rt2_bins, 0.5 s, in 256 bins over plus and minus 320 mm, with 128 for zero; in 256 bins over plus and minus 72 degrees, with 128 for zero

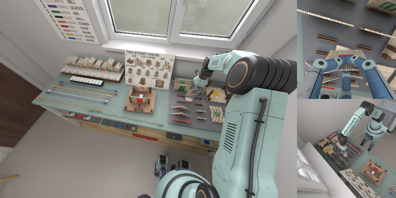R 585 -30 863, 1 -1 -100, -23 -97 0, 0, tips 0 -8 144, 5 1 145, -9 4 146. Base. Camera 43 224 1478, 53 11 -84, 21 -98 0

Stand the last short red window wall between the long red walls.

0 116 177 140 128 129 179 222 128 128 128 128 128 128 128 128 128 128 128 128
